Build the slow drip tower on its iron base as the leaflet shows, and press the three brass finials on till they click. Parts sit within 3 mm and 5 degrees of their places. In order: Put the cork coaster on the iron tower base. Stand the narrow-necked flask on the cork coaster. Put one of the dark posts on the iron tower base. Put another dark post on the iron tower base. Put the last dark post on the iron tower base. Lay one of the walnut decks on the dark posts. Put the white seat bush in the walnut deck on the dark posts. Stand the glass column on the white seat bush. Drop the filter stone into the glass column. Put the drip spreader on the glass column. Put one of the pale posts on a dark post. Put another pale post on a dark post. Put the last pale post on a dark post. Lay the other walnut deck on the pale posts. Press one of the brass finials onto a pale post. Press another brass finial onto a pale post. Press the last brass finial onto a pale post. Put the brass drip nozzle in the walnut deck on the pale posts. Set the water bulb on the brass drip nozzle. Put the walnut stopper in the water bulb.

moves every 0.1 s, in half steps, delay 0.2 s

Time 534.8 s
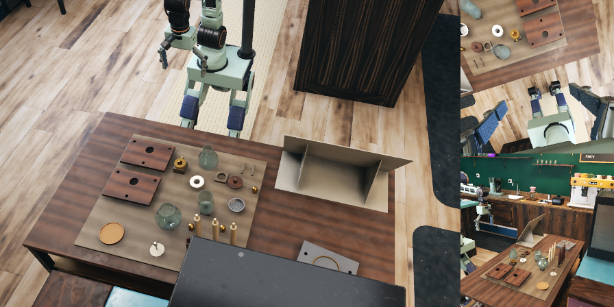C551 R465738543501600500405501530138e486670628

hold
R500498500
R500490500e500490500
R500478500e500476500
R500468500e500466500
R500460500e500462500
R500452500e500460500
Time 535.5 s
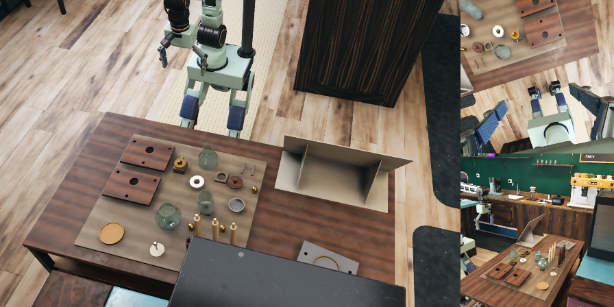C551 R465734543501600500405501530138e486666628

R500450500e500460500
R500456500e500460500
R500460500e500458500
R500462500e500458500
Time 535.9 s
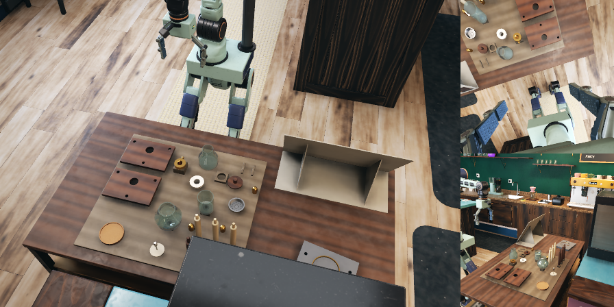C551 R465724543501600500405501530138e486657628

R500460500e500458500
R500458500e500460500
R500460500e500460500
R500462500e500460500
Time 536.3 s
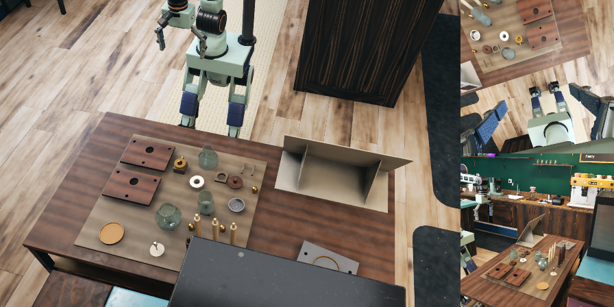C551 R465716543501600500405501530138e486650628

R500458500e500460500
R500460500e500460500
R500462500e500460500
R500462500e500460500
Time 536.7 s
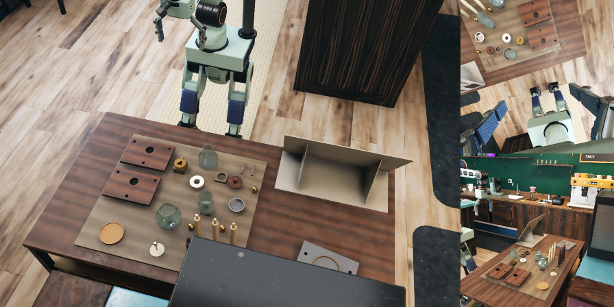C551 R465705543501600500405501530138e486639628

R500460500e500460500
R500458500e500460500
R500460500e500460500
R500462500e500460500
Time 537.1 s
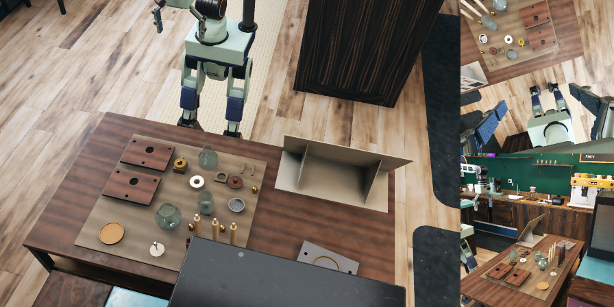C551 R465697543501600500405501530138e486630628

R500462500e500460500
R500464500e500460500
R500472500e500460500
R500486500e500474500
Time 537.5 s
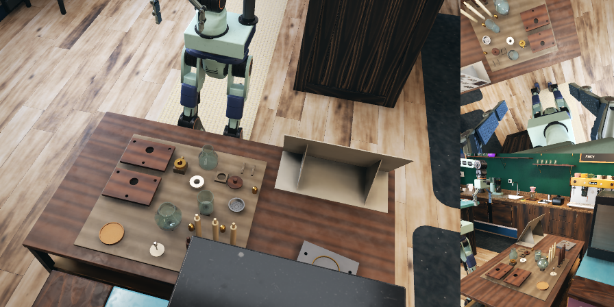C551 R465688543501600500405501530138e486621628

hold
hold
R500498500
hold
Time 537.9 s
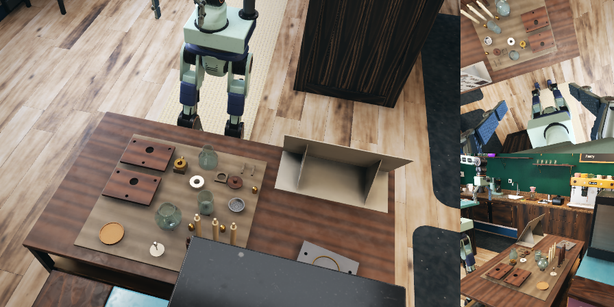C551 R465686543501600500405501530138e486618628

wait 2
B503503500
B507508501
B511513502
R502500497 B514517502
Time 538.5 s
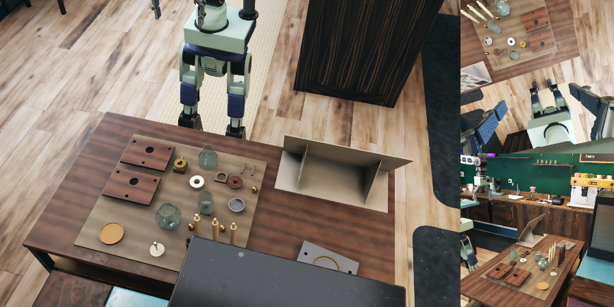C551 R465685542501600500405501530138e487618626

B518522503
B522526503
B525529504
B526531504
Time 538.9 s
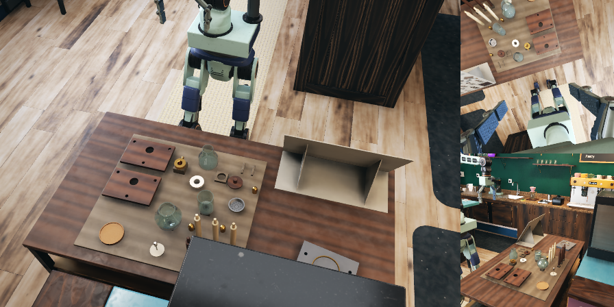C551 R471685534501600500404501529138e492618619

B528533504
B530535504
B531536505
B531537505
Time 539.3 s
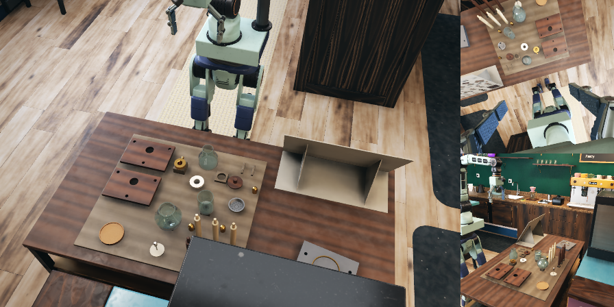C551 R483685517501600500404501528138e505618599

B531537505
B530536504
B529534504
B527531504
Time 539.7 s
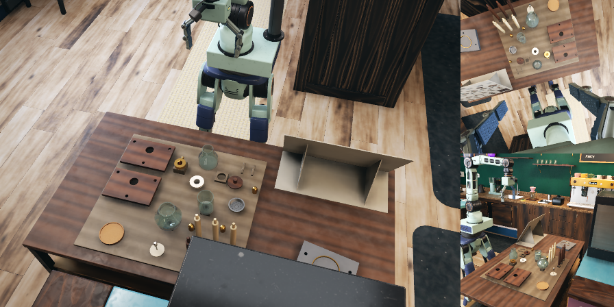C551 R497685498501600500404501526138e516618582

B524528504
B522526503
B519522503
B515518503
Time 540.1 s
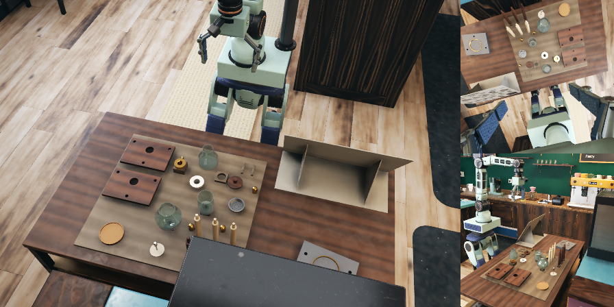C551 R508685483500600500403500525138e526618568

B511513502
B507509501
B503504500
hold
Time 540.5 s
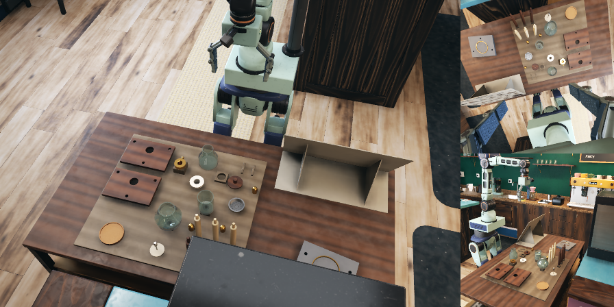C551 R514685475500600500403500525138e531618561

hold
R496490499
R493482495500500500466
R479494488499502502500
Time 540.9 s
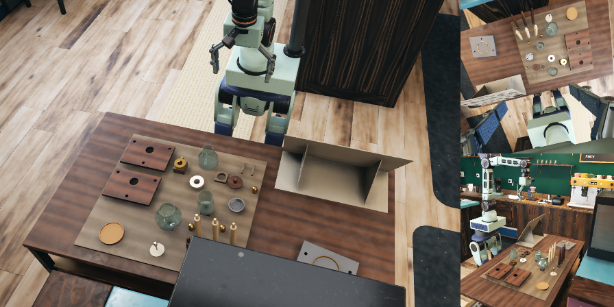C551 R514685475501600500403501525138e531618561

R463518479496504502500
R447544470496506502500
R437562465495508504500
R429572462493508503500
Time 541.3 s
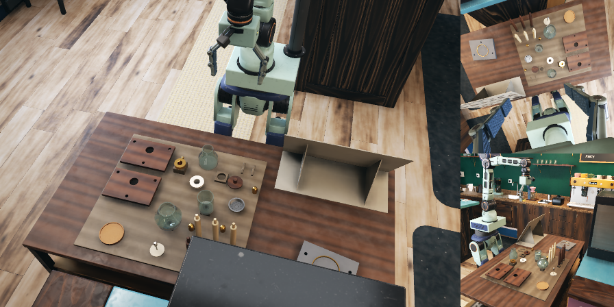C551 R508686472500600498404500526109e529618556

R427574461492508504500
R426574460492510504500
R426574460494510505500
R427574461494508505500
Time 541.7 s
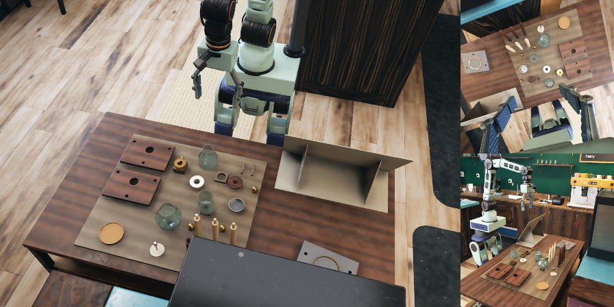C551 R493702463498600494406499533104e524620547

R427574461492508504500
R426574460491508506500
R426574460491508506500
R427576458492508504500
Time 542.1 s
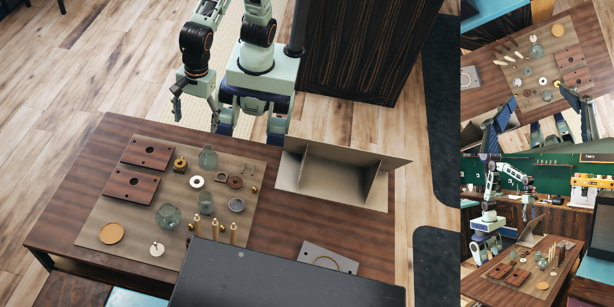C551 R477718454495599491408499539104e516624535

R427574458492508504500
R426574460492510504500
R426574460491510506500
R427572461491508506500
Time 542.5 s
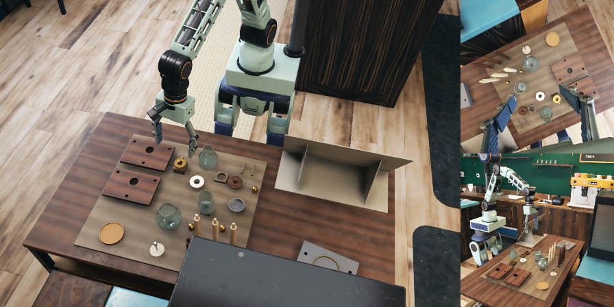C551 R460735445492599486411499545104e506632522

R428574459492508504500
R427574458492508504500
R425574457491508506500
R427574458491508506500
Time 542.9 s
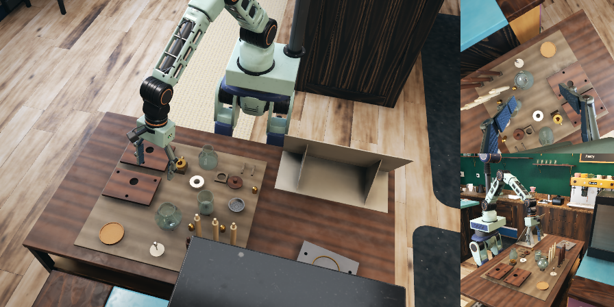C551 R444751436488598483414499551104e496644511

R428572459494508505500
R427574458492510504500
R427576458491510506500
R427574458491508506500
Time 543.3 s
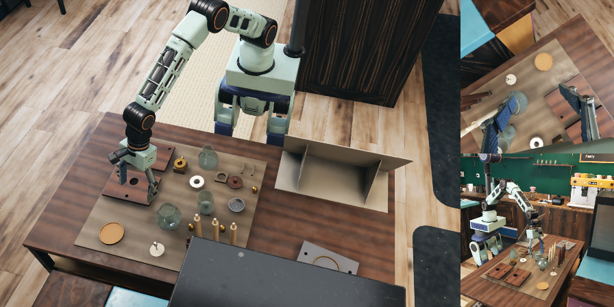C551 R428768427484597479418499557104e486661502

R431572459491508506500
R436572462492508504500
R449568469494506505500
R468554480
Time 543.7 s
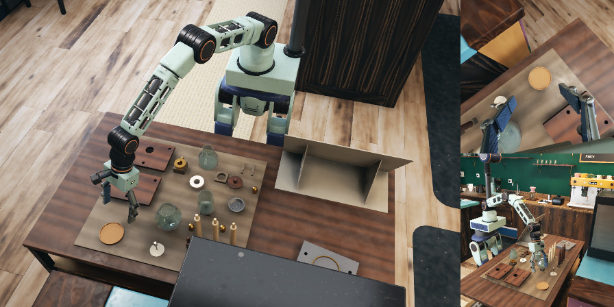C551 R412784419480595476422500562104e477684496

R488536489
R496516495497500500500
hold
hold
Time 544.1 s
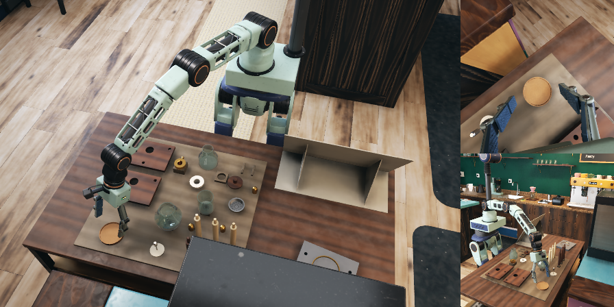C551 R407795415478594474423500564104e475696495

hold
R500500500
hold
hold
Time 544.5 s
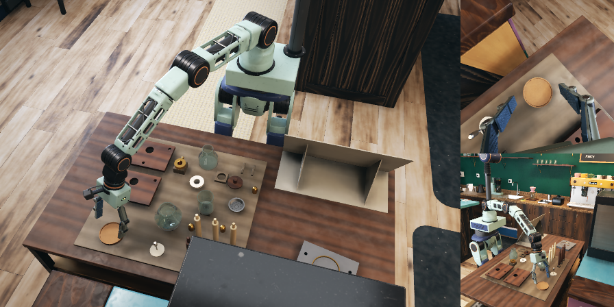C551 R406795415478594474423500564104e475696495

hold
R500490500
R500480500
R500476497496500502500
R496482495495502504500
R495500494494502505500
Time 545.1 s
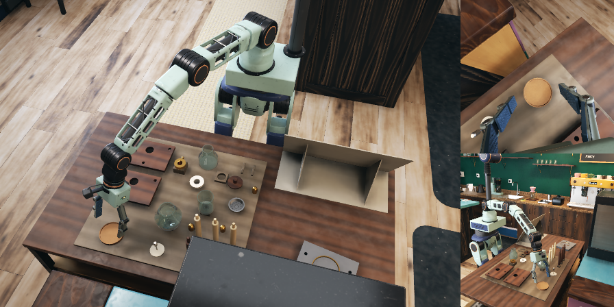C551 R406792415478594473423500564104e475692495

R493520493492500504500
R496528495495500504500
R498524499
R501514498
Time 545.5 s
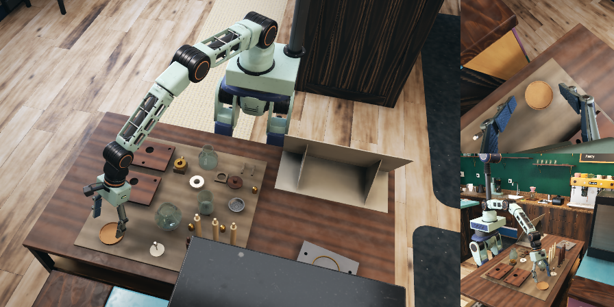C551 R405793414475592469424501565104e475692495

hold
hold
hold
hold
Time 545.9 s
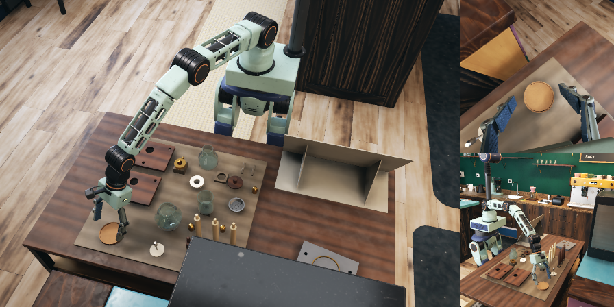C551 R405796414474591469424501565104e475694495

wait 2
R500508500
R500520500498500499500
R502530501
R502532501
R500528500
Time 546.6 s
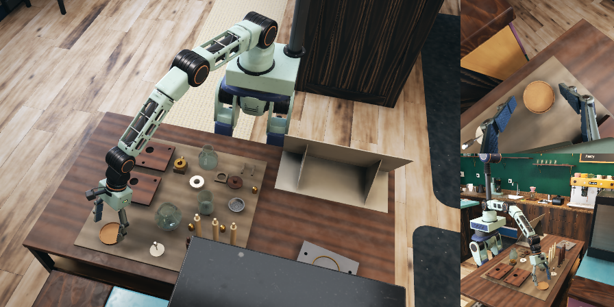C551 R405800414474591468424501565104e475696495

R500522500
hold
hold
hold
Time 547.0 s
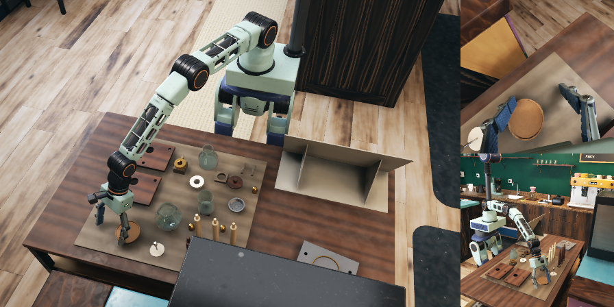C551 R405804413474591468424502565104e474699495

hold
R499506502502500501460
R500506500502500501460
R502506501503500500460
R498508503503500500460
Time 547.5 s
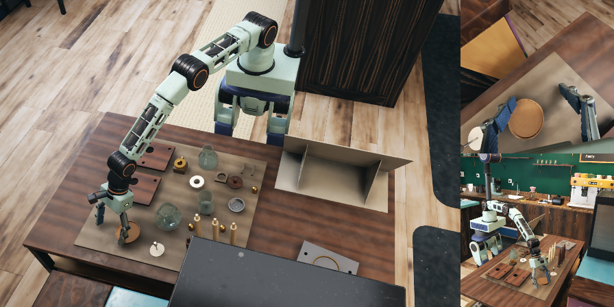C551 R405804413475591467424502565103e474699495

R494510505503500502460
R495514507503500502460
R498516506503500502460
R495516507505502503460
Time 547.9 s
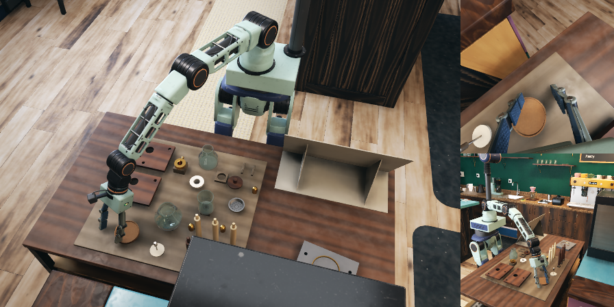C551 R406802413476591466423503564053e473699495

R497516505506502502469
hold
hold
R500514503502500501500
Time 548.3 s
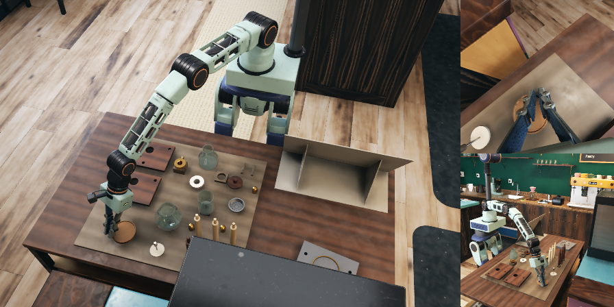C551 R405802413475591467424502565003e474699495

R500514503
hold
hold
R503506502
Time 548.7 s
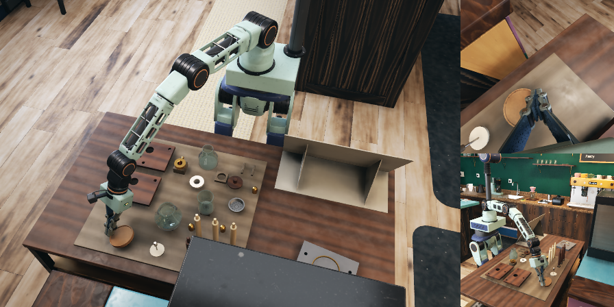C551 R405802413474591468424501565000e474699495

R503496502
R504486501
R506476499501500498540
R515478493504498498540
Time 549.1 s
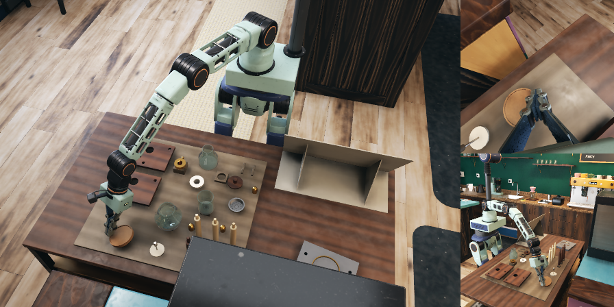C551 R405802414475591468424501565000e474697495

R524484487504496498540
R530488485505494496540
R532490486505494496540
R529492486505496496540
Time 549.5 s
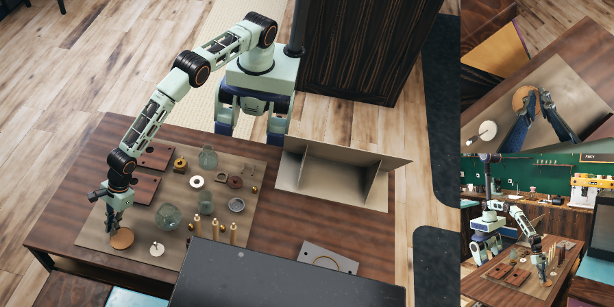C551 R409798412476592469423501563023e476695494

R522494489505498496540
R512496494501498498540
R504500498500498500531
hold
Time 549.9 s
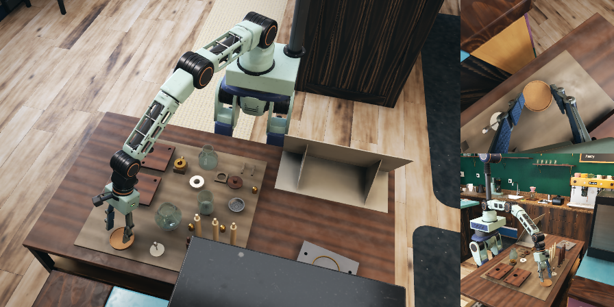C551 R414796409480594472421501561073e478695492

hold
hold
hold
hold
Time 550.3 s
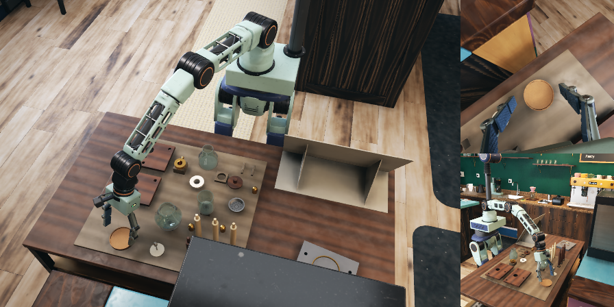C551 R415796409480594472420501560104e478695492

R498510499
R498520499
R500530500
R500532500
R500528500
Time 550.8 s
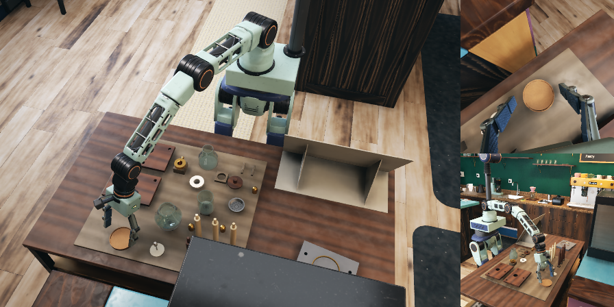C551 R415800409480594472420501560104e478698492

R498518499
R500510500
R500504500
hold
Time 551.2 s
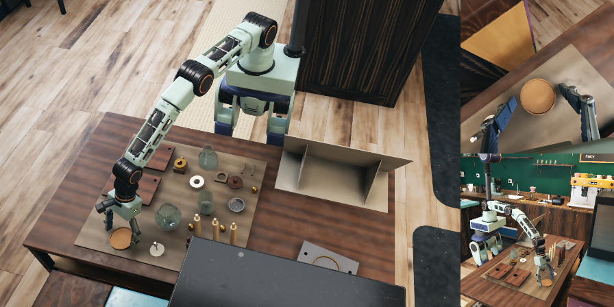C551 R415804409480594472420501560104e478702492

hold
R500500500500500500460
R500500500500500500460
R500500500500500500460
R500500500500500500460
